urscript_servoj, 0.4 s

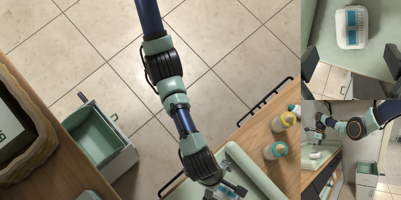R joints 23 52 57 16 -91 -40, 641 -204 982, 38 14 -91, 34 -94 0, 96. Torso joints 355. Base. Camera 540 -368 2084, -21 16 -96, 65 76 -2
servoj([0.4056, 0.9126, 0.9955, 0.2839, -1.5955, -0.7028])
rq_move(0)
set_torso([0.355])
set_base([0.000, 0.000, 0.0000])

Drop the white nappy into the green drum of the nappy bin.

servoj([0.4057, 0.9172, 1.0085, 0.2840, -1.6121, -0.6978])
set_torso([0.327])
